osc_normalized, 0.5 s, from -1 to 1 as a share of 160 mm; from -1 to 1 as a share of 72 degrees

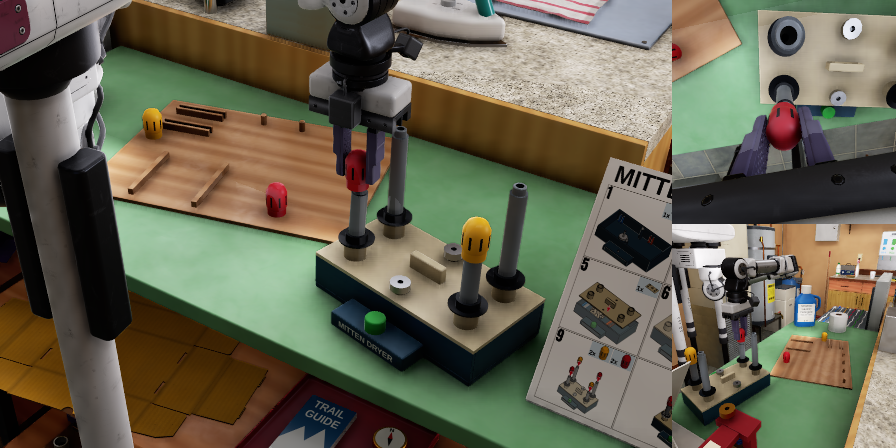R 526 -228 189, 2 -1 -100, -7 -100 1, 30. Base. Camera -363 -627 768, 75 36 -56, 45 -90 2

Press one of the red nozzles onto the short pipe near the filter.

[0.006, -0.004, -0.018, -0.009, -0.007, 0.000, 1.00, 0.000, 0.000, 0.000]
